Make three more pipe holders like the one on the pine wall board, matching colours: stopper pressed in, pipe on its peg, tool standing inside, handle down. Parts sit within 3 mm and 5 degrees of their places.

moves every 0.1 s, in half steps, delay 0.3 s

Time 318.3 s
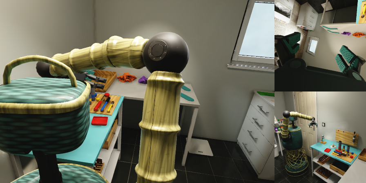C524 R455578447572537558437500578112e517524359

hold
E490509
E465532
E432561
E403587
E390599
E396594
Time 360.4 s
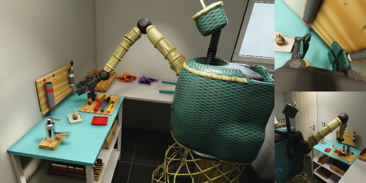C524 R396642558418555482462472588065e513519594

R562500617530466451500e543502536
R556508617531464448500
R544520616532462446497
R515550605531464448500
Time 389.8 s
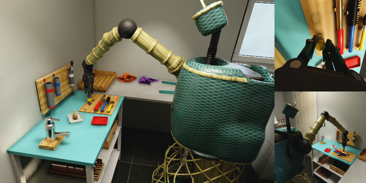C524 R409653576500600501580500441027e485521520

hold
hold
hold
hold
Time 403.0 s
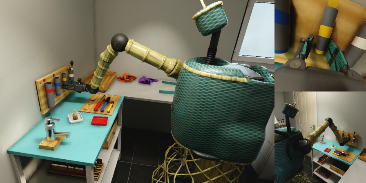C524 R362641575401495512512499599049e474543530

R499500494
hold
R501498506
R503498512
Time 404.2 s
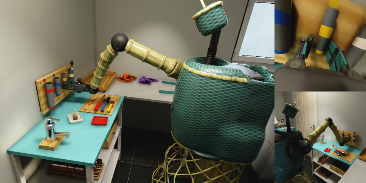C524 R362640575401495512512499599049e474543530

R587516517459514468500e544416535
R580522530443518458500e560400565
R572524533437520454500e570402587
R567524531436520452500e578414607
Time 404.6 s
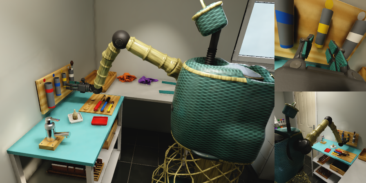C524 R372642575401501515516505599049e477536529

R563522526436520450500e586428630
R556520523437518454500e586450639
R549516521441516459500e584474644
R544514519445514461500
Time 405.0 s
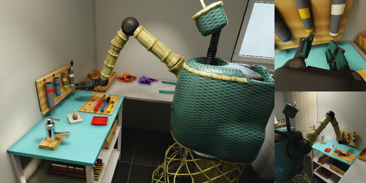C524 R388646582410539521536538585049e490517546

R541512518448512462500
R541512518446512463500
R544514519443514462500
R549514521438516460500e568564629
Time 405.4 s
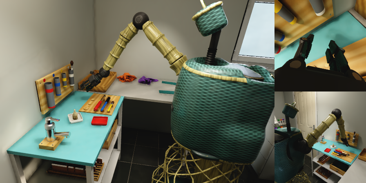C524 R399650586430571507560554559049e508510575

R556514523436518457500e558572612
R562516525435518453500e547578597
R571520531436516450500e533576577
R580524536438514447500e521572561
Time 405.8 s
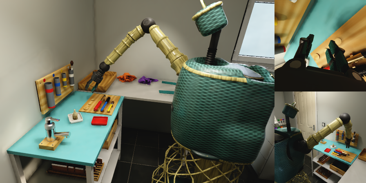C524 R409654590451585482580553528049e523520604

R583524537445512448500e513568549
R578520535452512454500
R555514525467508467500
R527506512484502485500
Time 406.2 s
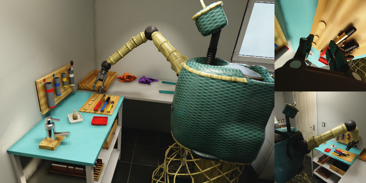C524 R423658596477582448597526498049e530535621

R507500501496500495500
hold
hold
hold
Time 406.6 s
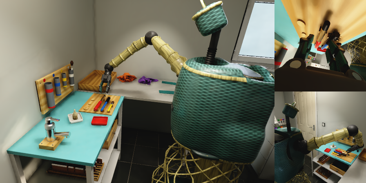C524 R435661602491571430599501488049e532543626

R498518490500500500482
R497536479500500500480
R497542479
R499538489
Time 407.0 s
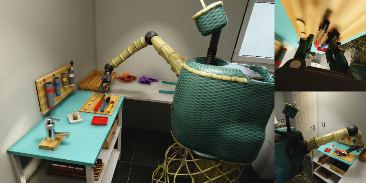C524 R435661602492571430599500488049e532544626

R501534497
R500532500
R500520500
hold
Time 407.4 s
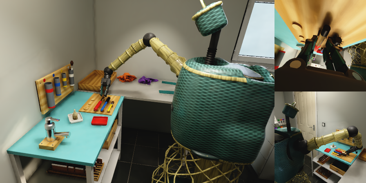C524 R434669598492571430599500489029e528548626

hold
hold
R499500498500500500470
hold
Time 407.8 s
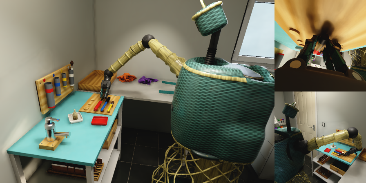C524 R434674598492571430599500489029e527551626

hold
hold
R502492499
R499468498
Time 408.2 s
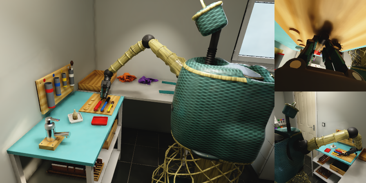C524 R434674598492571430599500489021e526551626

R497438493502496504500
R486420474510486513500
R472414453520474524500e508436474
R458410438526464532500e503430463
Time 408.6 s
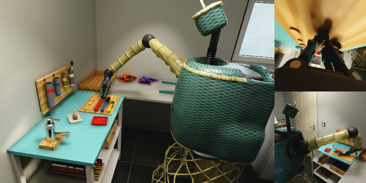C524 R434671599492571430599500488021e527549626

R455408430530458537500e499426454
R454406429532456541500
R454404429532458541500
R456404428532458541500
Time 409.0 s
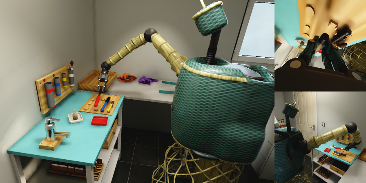C524 R429654590491578438598516507021e529535620

R456404428532456540500
R458404427532456540500
R458404427533456542500e515442451
R460404428533454542500
